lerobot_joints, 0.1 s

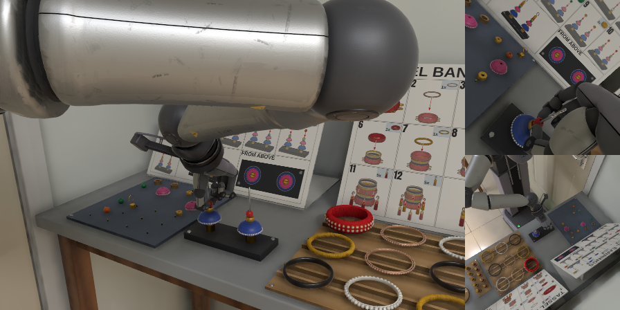R joints 84 65 72 127 35 60 -89, 453 -139 853, 2 14 -99, 99 -13 0, 3, tips 15 27 90, 15 49 92, 6 37 56, -8 35 50. Torso joints 769. Base. Camera -114 -461 1143, 86 42 -29, 43 -90 -3
{"j1.pos": 83.6, "j2.pos": 65.5, "j3.pos": 72.5, "j4.pos": 127.5, "j5.pos": 34.6, "j6.pos": 59.9, "j7.pos": -89.0, "grip.pos": 4, "thumb_x.pos": 14.5, "thumb_y.pos": 26.8, "thumb_z.pos": 90.2, "index_x.pos": 15.3, "index_y.pos": 48.6, "index_z.pos": 91.5, "middle_x.pos": 5.8, "middle_y.pos": 36.5, "middle_z.pos": 56.0, "ring_x.pos": -8.3, "ring_y.pos": 34.8, "ring_z.pos": 49.9, "t1.pos": 769.1, "forward.pos": 0.0, "left.pos": 0.0, "turn_left.pos": 0.0}

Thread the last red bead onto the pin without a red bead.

{"j1.pos": 86.3, "j2.pos": 66.5, "j3.pos": 73.4, "j4.pos": 129.1, "j5.pos": 38.1, "j6.pos": 61.4, "j7.pos": -90.7, "grip.pos": 11, "thumb_x.pos": 14.6, "thumb_y.pos": 22.3, "thumb_z.pos": 90.7, "index_x.pos": 15.3, "index_y.pos": 52.0, "index_z.pos": 91.0, "middle_x.pos": 5.8, "middle_y.pos": 36.5, "middle_z.pos": 56.3, "ring_x.pos": -8.2, "ring_y.pos": 34.8, "ring_z.pos": 49.8, "t1.pos": 769.2, "forward.pos": 0.1, "left.pos": -0.2, "turn_left.pos": 0.0}
